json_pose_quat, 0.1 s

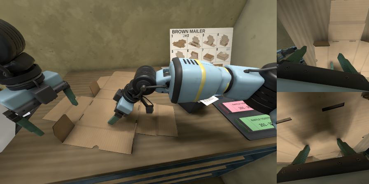R 507 91 18, 9 57 -82, -99 16 0, 90. L 427 240 105, 1 -4 -100, 92 -40 2, 104. Base. Head -1 40. Camera 234 -2 353, 77 -1 -64, -2 -100 0
{"right": {"position": [0.507, 0.091, 0.018], "rotation": [0.229, -0.619, 0.726, 0.195], "gripper": 0.090}, "left": {"position": [0.427, 0.240, 0.105], "rotation": [0.020, 0.836, 0.549, -0.009], "gripper": 0.104}, "base": [0.000, 0.000, 0.000], "head": [-0.017, 0.695]}

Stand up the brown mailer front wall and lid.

{"right": {"position": [0.508, 0.091, 0.002], "rotation": [0.217, -0.621, 0.729, 0.191]}, "left": {"position": [0.431, 0.250, 0.100], "rotation": [0.004, 0.777, 0.630, -0.001]}, "head": [-0.018, 0.693]}
